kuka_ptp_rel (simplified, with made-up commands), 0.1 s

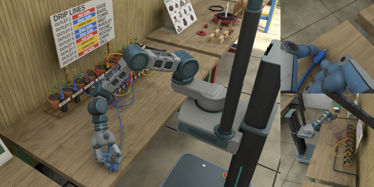R joints 2 -57 63 76 -47 25 73, 311 513 3, -49 45 -75, 87 27 -41, 16, tips 0 -41 158, -17 0 122, 0 -6 144, 23 0 94. Torso joints 552. Base. Camera -217 1057 916, 45 -68 -58, -84 -54 -1

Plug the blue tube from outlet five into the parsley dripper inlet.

GRIP(11.9)
SET_middle({middle_x 0.0, middle_y -1.1, middle_z -0.5})
